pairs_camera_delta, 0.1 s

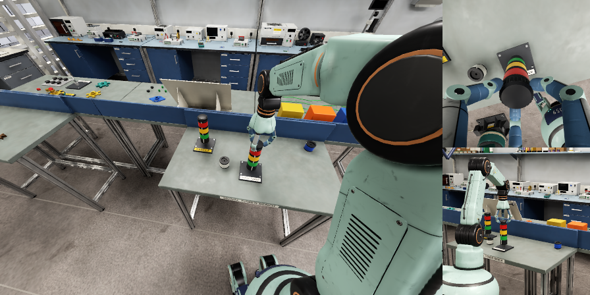R 149 -16 618, -1 68 74, 52 63 -57, 45, tips 0 -30 146, 26 16 146, -27 13 146. Base. Camera 1501, 0 -67 -74

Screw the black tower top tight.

position x=+1 y=-1 z=+0 rotation rx=+0.0 ry=+8.4 rz=+8.4 grip=-14 thumb thumb_x=+0 thumb_y=+1 thumb_z=+0 index index_x=-1 index_y=+0 index_z=-1 middle middle_x=+2 middle_y=+0 middle_z=+0 | base forward=+0 left=+0 turn_left=+0.0
